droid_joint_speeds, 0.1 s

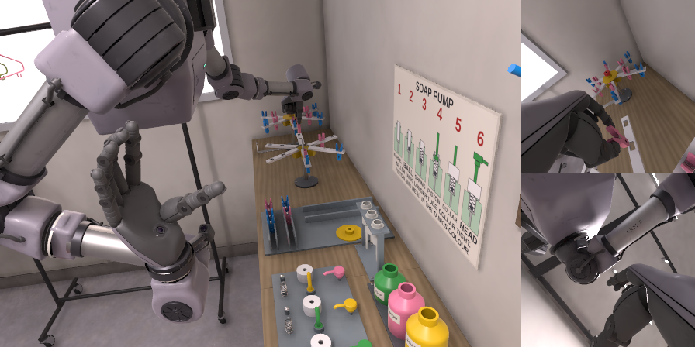R joints -60 -4 128 7 109 -10, 71 -301 586, 60 -29 75, -75 12 65, 96, tips 15 -12 123, 26 105 124, 5 106 125, -16 106 122, -40 102 103. L joints 6 50 57 15 -70 87, 329 787 248, -1 -2 -100, 20 -98 1, 10, tips 16 -28 124, 22 -62 126, 5 -45 62, -12 -43 56, -28 -41 51. Torso joints 698. Base. Camera 177 -692 747, -2 90 -44, 99 -5 -14

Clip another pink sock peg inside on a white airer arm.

[0.01, -0.02, 0.00, -0.01, -0.01, 0.01, 0.00, 0.000, 0.000, 0.000, 0.000, 0.000, 0.000, 0.000, 0.000, 0.000, 0.000, 0.000, 0.000, 0.000, 0.000, 0.000, 0.14, -0.06, -0.19, -0.08, 0.10, -0.06, 1.00, 0.000, 0.000, 0.000, 0.000, 0.000, 0.000, 0.000, 0.000, 0.000, 0.000, 0.000, 0.000, 0.000, 0.000, 0.000, 0.000, 0.000, 0.000, 0.00]
